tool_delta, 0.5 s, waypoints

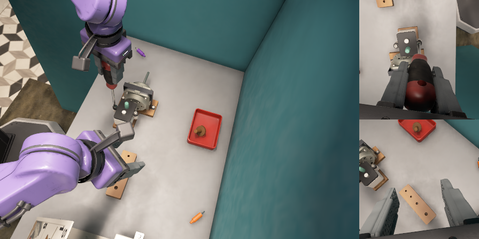R -36 561 198, 45 81 38, 65 0 -76, 60. L -91 554 398, 0 100 0, -84 0 55, 32. Camera 788, 12 88 45, 99 -13 0

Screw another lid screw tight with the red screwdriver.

R500500500 L501499505499499584469
